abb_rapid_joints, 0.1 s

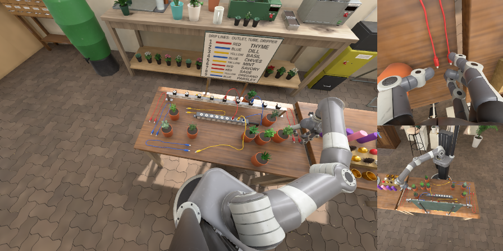R joints 42 101 100 56 111 -125 -44, 730 -230 57, -11 -17 -98, 16 -98 15, 23, tips 0 -25 158, 30 29 188, 0 22 160, -30 22 190. Torso joints 746. Base. Head 35 61. Camera -6 194 857, 40 28 -87, 57 -82 0
MoveAbsJ [42.3,100.9,99.8,55.6,110.7,-124.7,-43.8], vmax, fine, tool0;
g_MoveTo 23.3;
Set_thumb [0.0,-24.8,158.0];
Set_index [30.3,28.7,188.1];
Set_middle [0.0,21.9,159.8];
Set_ring [-30.3,21.6,190.1];
Set_torso [745.9];
Set_base [0.0,0.0,0.0];
Set_head [35.1,60.8];

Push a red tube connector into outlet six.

MoveAbsJ [42.3,101.1,99.7,55.6,110.2,-124.1,-44.0], vmax, fine, tool0;
g_MoveTo 23.7;
Set_thumb [0.0,-24.1,157.3];
Set_index [30.3,12.7,184.6];
Set_middle [0.0,22.1,159.9];
Set_ring [-30.3,14.9,188.6];
